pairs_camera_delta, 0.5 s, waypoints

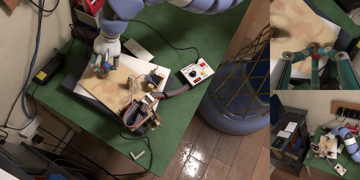R -117 -81 732, -27 56 78, -86 -51 7, 15, tips 0 -15 146, 14 8 146, -14 9 147. Camera 1491, -2 -41 -91

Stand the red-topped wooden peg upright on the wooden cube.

position x=+0 y=+0 z=+0 rotation rx=+0.0 ry=-0.2 rz=+0.0 grip=+20 thumb thumb_x=+0 thumb_y=-11 thumb_z=+0 index index_x=+8 index_y=+5 index_z=+0 middle middle_x=-8 middle_y=+5 middle_z=+0
